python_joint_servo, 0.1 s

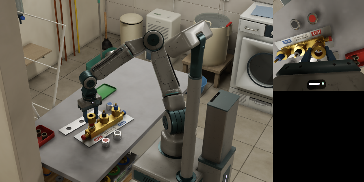R joints 40 42 75 115 -47 62 -102, 478 113 114, 0 -1 -100, 36 93 -1, 46. Torso joints 512. Base. Camera -638 1404 1387, 46 -70 -55, -84 -55 0
arm.servo_j([0.703, 0.729, 1.316, 2.015, -0.821, 1.089, -1.772])
arm.gripper.move(0.046)
torso.move(0.512)
base.move(0.000, 0.000, 0.000)

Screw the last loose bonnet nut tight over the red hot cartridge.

arm.servo_j([0.674, 0.755, 1.268, 2.037, -0.865, 1.045, -1.741])
arm.gripper.move(0.036)
